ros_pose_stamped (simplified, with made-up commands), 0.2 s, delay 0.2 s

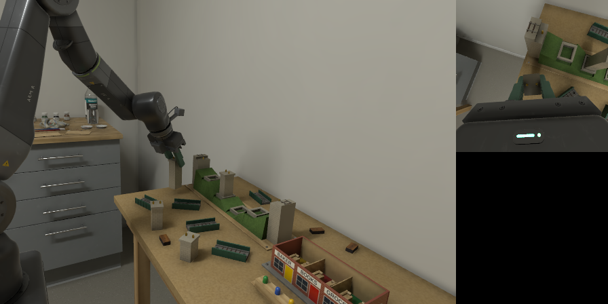R 577 250 111, 47 20 -86, 39 -92 0, 31. Base. Camera 159 -662 419, 55 80 -26, 83 -55 6
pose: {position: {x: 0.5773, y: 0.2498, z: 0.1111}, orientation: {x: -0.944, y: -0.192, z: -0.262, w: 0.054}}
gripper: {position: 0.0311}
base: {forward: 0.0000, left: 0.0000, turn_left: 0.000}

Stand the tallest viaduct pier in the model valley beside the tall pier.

pose: {position: {x: 0.6018, y: 0.1678, z: 0.1285}, orientation: {x: -0.956, y: -0.122, z: -0.264, w: 0.035}}
gripper: {position: 0.0003}
base: {forward: 0.0000, left: 0.0001, turn_left: 0.000}
